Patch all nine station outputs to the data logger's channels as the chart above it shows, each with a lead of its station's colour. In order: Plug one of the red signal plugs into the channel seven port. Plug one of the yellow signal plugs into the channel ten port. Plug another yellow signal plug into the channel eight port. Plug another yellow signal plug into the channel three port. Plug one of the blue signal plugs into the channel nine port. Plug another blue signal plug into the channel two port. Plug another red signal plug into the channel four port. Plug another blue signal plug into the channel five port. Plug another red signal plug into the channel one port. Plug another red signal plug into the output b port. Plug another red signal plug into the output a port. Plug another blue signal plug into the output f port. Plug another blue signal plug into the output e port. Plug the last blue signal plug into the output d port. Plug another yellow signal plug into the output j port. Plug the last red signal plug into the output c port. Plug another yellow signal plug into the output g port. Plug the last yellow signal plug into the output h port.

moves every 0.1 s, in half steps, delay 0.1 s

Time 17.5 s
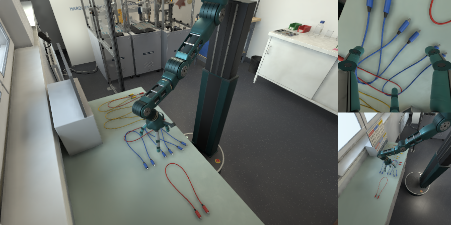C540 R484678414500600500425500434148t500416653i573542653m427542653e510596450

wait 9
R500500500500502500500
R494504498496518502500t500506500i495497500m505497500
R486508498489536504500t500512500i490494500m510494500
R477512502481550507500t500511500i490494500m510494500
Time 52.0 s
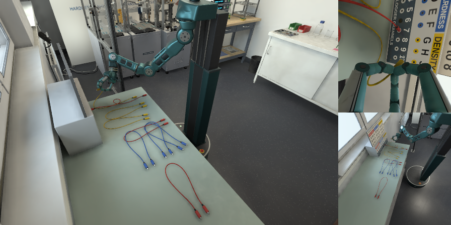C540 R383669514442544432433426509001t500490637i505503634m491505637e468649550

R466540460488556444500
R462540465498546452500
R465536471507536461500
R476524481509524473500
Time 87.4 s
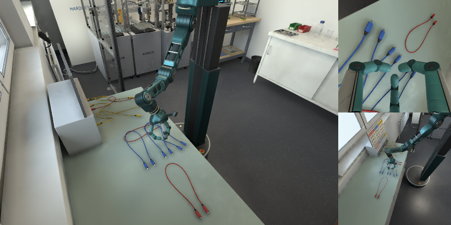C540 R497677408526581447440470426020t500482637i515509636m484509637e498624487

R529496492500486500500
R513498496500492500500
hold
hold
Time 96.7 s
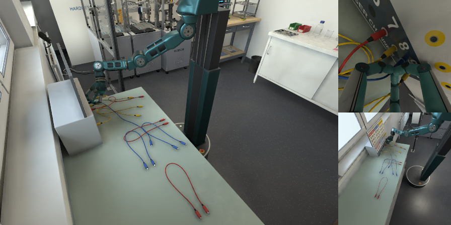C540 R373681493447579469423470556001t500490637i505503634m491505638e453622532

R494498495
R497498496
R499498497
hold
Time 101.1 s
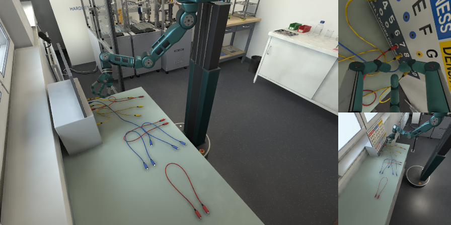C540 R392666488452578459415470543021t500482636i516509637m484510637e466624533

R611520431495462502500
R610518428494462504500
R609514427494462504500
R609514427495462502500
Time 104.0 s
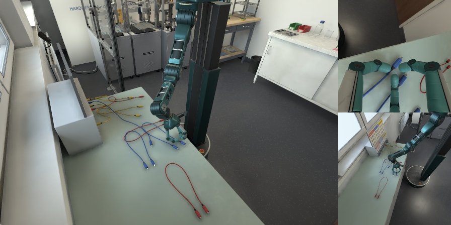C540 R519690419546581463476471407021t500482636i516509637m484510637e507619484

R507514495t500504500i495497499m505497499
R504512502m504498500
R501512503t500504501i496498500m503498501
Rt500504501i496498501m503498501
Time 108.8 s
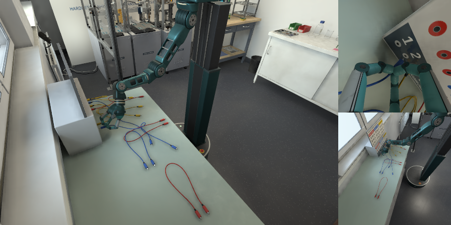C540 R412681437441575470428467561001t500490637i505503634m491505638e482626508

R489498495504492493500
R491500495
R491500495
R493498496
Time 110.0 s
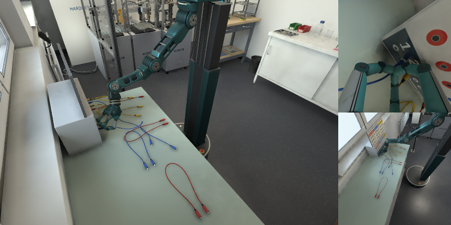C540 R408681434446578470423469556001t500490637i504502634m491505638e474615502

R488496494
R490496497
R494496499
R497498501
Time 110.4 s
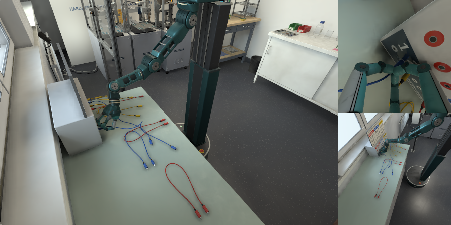C540 R408681434446578469423469556001t500490637i504502634m491505638e474616503

R500498500m519489483
hold
hold
R502498501t500513490i489493490m516491485
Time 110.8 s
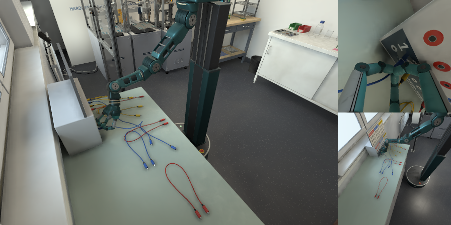C540 R408681434445578469424469556001t500490638i504503634m491505638e475617503

R504498502t500507493i494497495m511494490
R505500503t500498498i504503500m500500496
Rt500492499i511506502m494504498
Rt500491500i511506502m492504499
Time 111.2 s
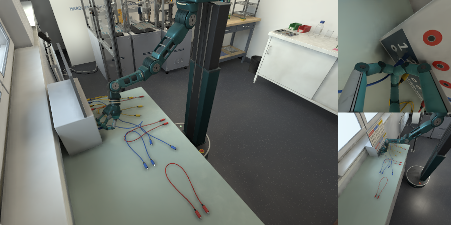C540 R408681434445578469424468556001t500489637i505503634m491505637e476618504

hold
Rt500498500
Rm497502501
R497502501
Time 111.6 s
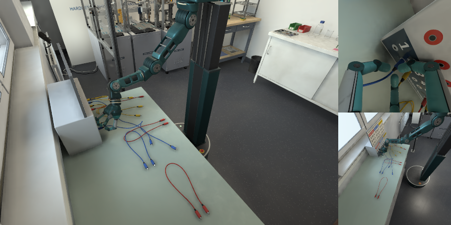C540 R409681434445578469424469556020t500481637i515509636m484509636e476619504

R496502503
Rm499500500
hold
R500500500
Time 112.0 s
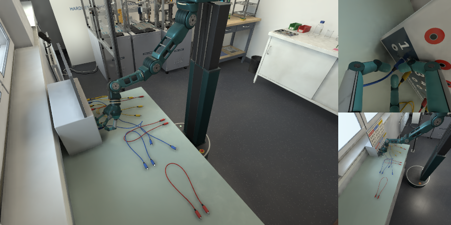C540 R408681435445578469424469556021t500481636i516509636m483510636e476618504

Rm500500501
R504498502
R509496505
R516490508
R520478510m501500500
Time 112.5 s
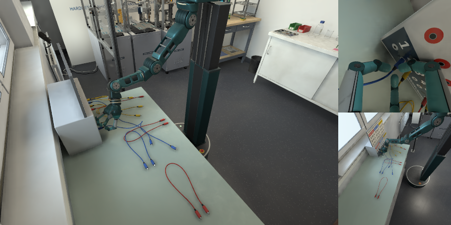C540 R409681435445578469424469556021t500482636i516509636m483510637e477620505

R525474513500490500500
R530476515503472499500
R540480518504452500500
R556488517504432502500
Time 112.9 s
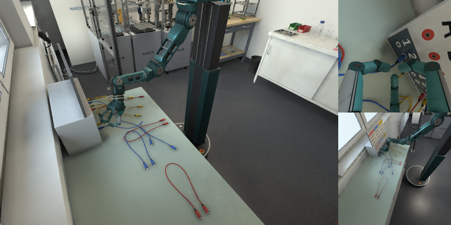C540 R415676438449578465418468548020t500482636i516509636m484509637e481625509

R568496512500422504500
R570502504497418505500
R565504495496416507500
R559508490495414509500
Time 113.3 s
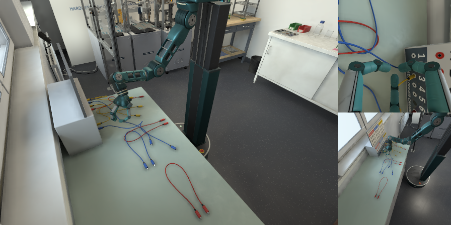C540 R429674440472577442406465498020t500482636i516509636m484509637e481628512

R556510486495416509500
R560512488498416508500
R564510494499416506500
R567508500502416505500
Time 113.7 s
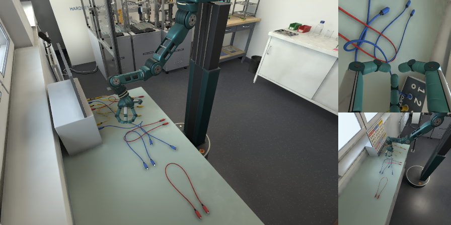C540 R443677437508574433429458444020t500482636i516509636m484509637e477622507

R572508505504416504500
R575506511505416503500
R577504517507418504500
R576502518507418504500
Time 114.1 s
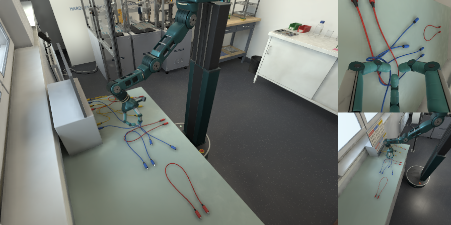C540 R460678439544576452478458412020t500482636i516509636m484509637e476612496

R578504519507416504500
R577506521510416503500
R574512522510418503500
R568518521507422504500
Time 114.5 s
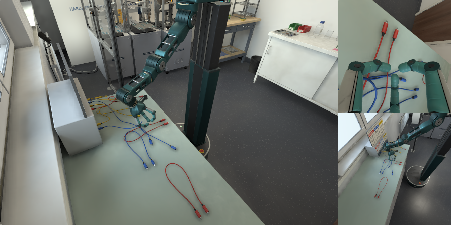C540 R477680445561579492536463414020t500482636i516509636m484509637e484608486

R559524521507432504500
R546526519506444505500
R530522515502460505500
R520516510500474504500
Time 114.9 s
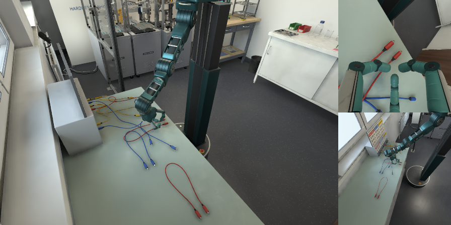C540 R490684450553580527576469442020t500482636i516509636m484509637e497612482

R509510505501486503500
hold
R500500500
hold
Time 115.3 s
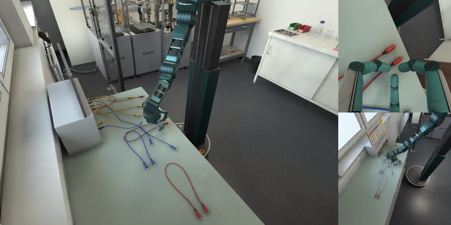C540 R492687452548581534583471453020t500482636i516509636m484509637e502615482

hold
hold
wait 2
R502500501
hold
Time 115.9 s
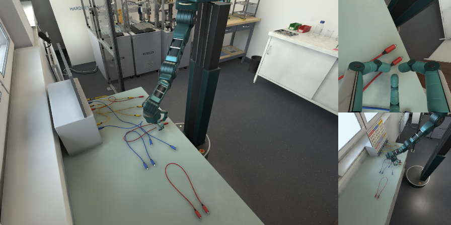C540 R492687452548581534583471452020t500482636i516509636m484509637e502615482

hold
hold
R507512508
R512526515
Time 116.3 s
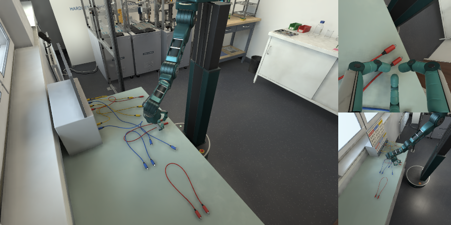C540 R492687452548581534583471452020t500482636i516509636m484509637e502615483

R514528516
R512522511t500503500i498499500m503498499
R509516505t500505500i496498500m505497499
R505514503m505497500
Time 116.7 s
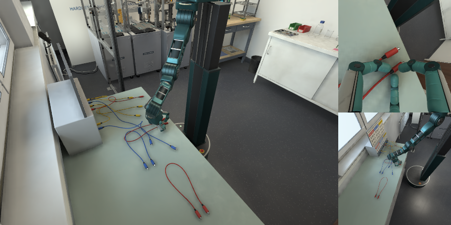C540 R495692454548581534583471452019t500482636i516509636m484509637e504619485

Rt500504500i496498500m504498500
Rt500504500i496498500m503498500
R506506501t500504500i496498500m504498500
R505498503t500499500i499500500m500500501
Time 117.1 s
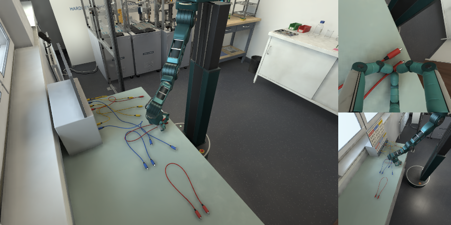C540 R495692454547582533583472452009t500487636i512507636m490506636e504619485

R504494502t500503498i495497497m505497497
R500492500t500505497i494497496m506497496
R497486501i494497496m506496495
R496482500t500505497i495497497m507496495
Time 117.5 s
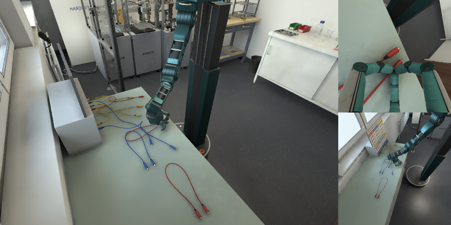C540 R496691454548581534583471452006t500488636i509505635m490506637e504620486

R495478497t500505497i496498498m507496495
R495478497t500506496i496498498m508495494
R498486499i496497497m509495493
Rt500507496i495497497m510494493
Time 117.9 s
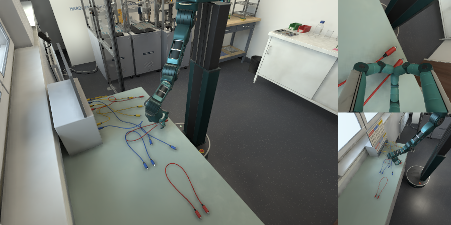C540 R494687454548581534583471452002t500489636i506503633m491505637e504621487

Rt500508495i494497496m511494492
hold
Rt500509494i493496495m512493490
R498498499501502498500t500510493i492495494m513492489
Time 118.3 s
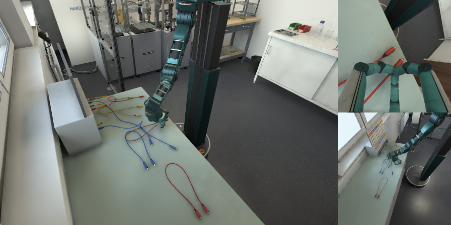C540 R495686454548581534583471452002t500489637i505503633m491505637e504621487

R489490495501516494500
R474480489502532487500
R447472484498552486500
R421468480494570490500i491495493m514492488
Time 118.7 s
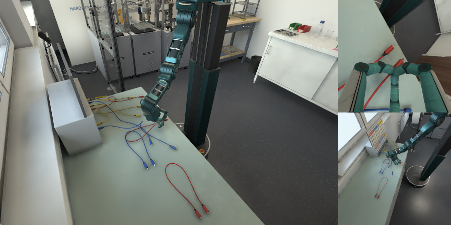C540 R492684453556578528575467442001t500489637i505503633m491505637e499617485

R407474484492580494500
R405482488489582495500
R408488491489584495500i492495494m514492489
R410494492491584495500
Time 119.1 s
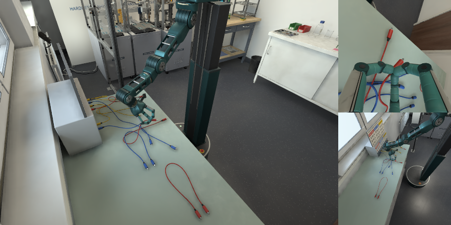C540 R474678448565575487529459413001t500490637i505503633m491505637e481609490

R411500498491584495500
R411500499491582495500
R412496505494582495500t500511492i490494492m515491487
R415492508497584496500t500510493i492495494m514492489
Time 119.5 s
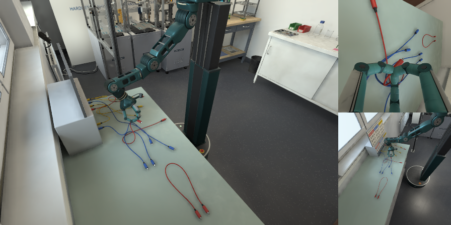C540 R453677446545570445471453416001t500490637i505503634m491505637e472614503

R420492516499586497500t500511492i491495493m514492488
R424488522500584496500
R426486525502584492500t500512491i489494491m516491486
R430488527503584490500t500511492i491495493m515492488
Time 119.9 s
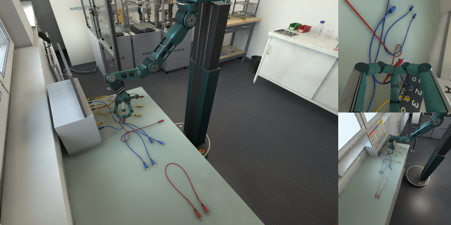C540 R434675448505569428426454451001t500490637i505503634m491505638e474624515

R433496526505584489500t500510493i491495494m514492489
R434504525505584489500
R434514516504580488500m514492488
R434524507503576490500t500512491i490494492m516491486
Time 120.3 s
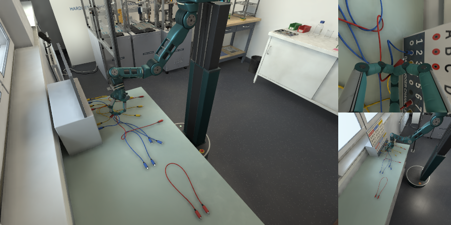C540 R418674454467573440408462505001t500490637i505503634m491505638e479630521

R445528497501566494500t500513490i488493490m517490485
R457526492499554497500t500514489i487492489m519489483
R470520489498538499500
R482514491497522501500
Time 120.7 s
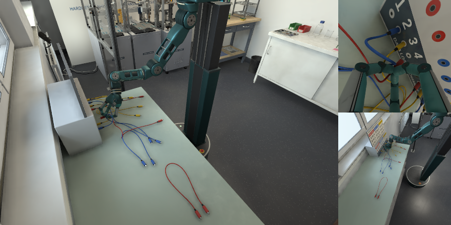C540 R405680455446576463420467550001t500490637i505503634m491505638e478629518

R493508496499512502500m518490483
R498502499t500511492i491495493m515492488
hold
hold
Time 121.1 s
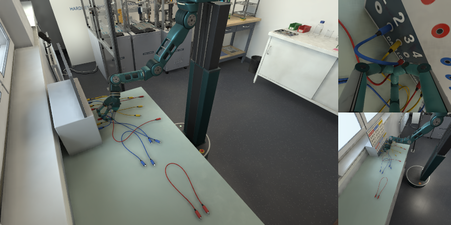C540 R402681454442575469426467559001t500490637i505503634m491505638e478628517

R498500499
R496500496501500498500
R492500494502500496500
R490498493503500495500
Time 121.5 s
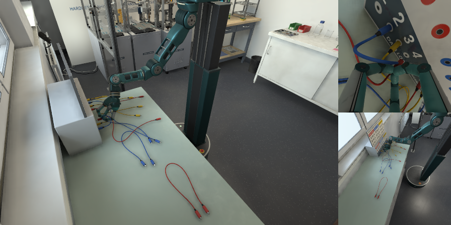C540 R402681454442576469426467559001t500490638i505503634m491505638e478627517

R489498495
R489498495501500498500
R491500495
R492498494
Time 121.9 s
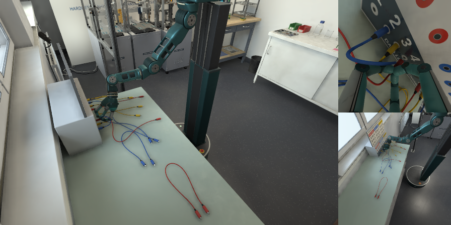C540 R400681452444578470425469558001t500490638i505503634m491505638e474624514

R490500493t500512491i490494492m515491487
R488498492t500513490i489493491m517490485
R486498493t500514489i487493489m519489483
R482498491t500515488i487492488m519489482
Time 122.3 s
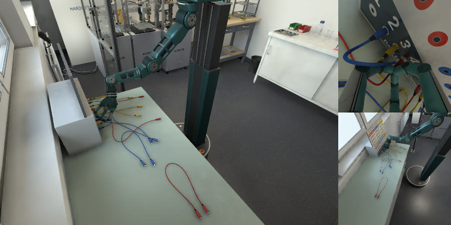C540 R399681452445578470425469558001t500490638i505503634m491505638e472621513

R480496490
R479496489
R477496488
R480498490
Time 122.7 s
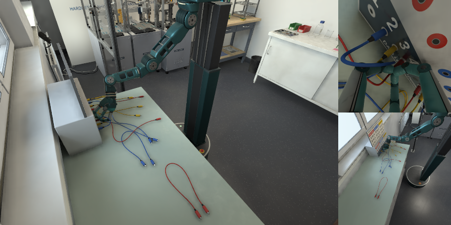C540 R398681451445578470425469558001t500490637i505503634m491505638e471619512

R484496492
R489498495
R493498496
R496498498
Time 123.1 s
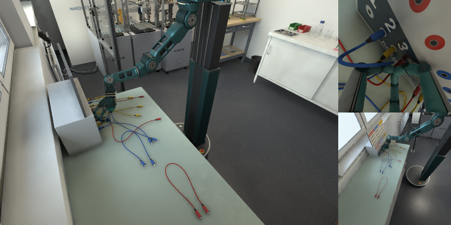C540 R397681451445578470425469558001t500490637i505503634m491505638e470619512

R498498499
hold
hold
R500498500t500514489i488493489m518490483
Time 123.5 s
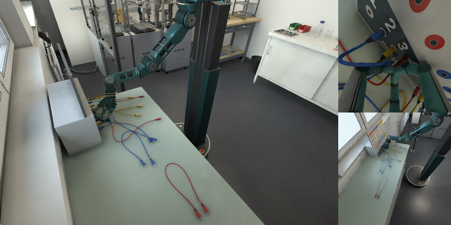C540 R397681451445578470425469558001t500490637i505503634m491505638e471620513

R502498501t500507493i495497495m510494490
R504500502t500497498i506503501m499501496
Rt500492499i511506502m493504498
Rt500491500i511506503m492505499
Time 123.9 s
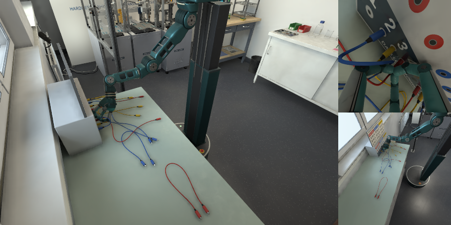C540 R398681451444578470425469558002t500489637i505503634m491505637e472621513

Rt500492501
Rt500494501m497502501
hold
Rm501500500
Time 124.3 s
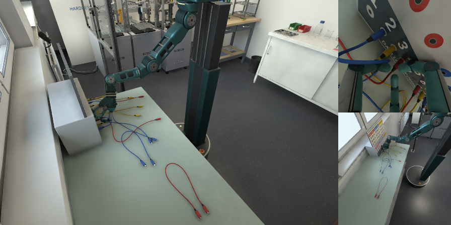C540 R398681451444578470425469558021t500481636i515509636m483510636e472621513

R501502498
Rt500499501
hold
Rt500500501
hold
R504500502
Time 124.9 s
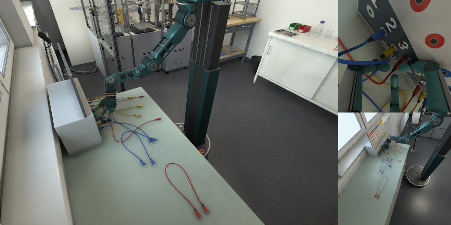C540 R398681451444578470425469558021t500480636i516509636m484509636e472621513

R512498506t500500501
R522496514
R531492518t500501500
R540486523
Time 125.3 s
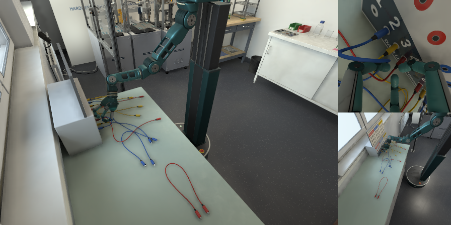C540 R401681453445578470425469558021t500480637i516509636m484509636e475625515

R550476530
R550472534500502500500
R543476535500506500500
R544480547500510500500
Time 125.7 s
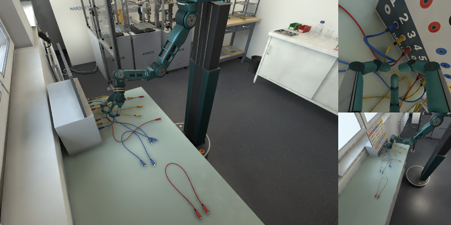C540 R411676459444578470425469559020t500481637i516509636m484509636e485634521

R550480566500512500500
R553480581499514502500
R556478589501516503500
R554478588502516501500
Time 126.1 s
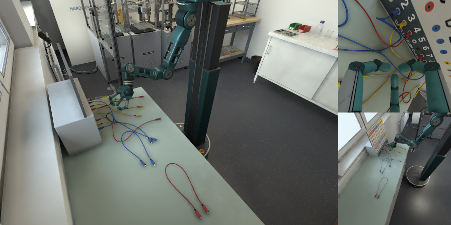C540 R422671473442577475431469565020t500481637i516509636m484509636e498642530

R551480584500516500500
R546484573500514500500
R535486558502512501500
R525490544502508501500
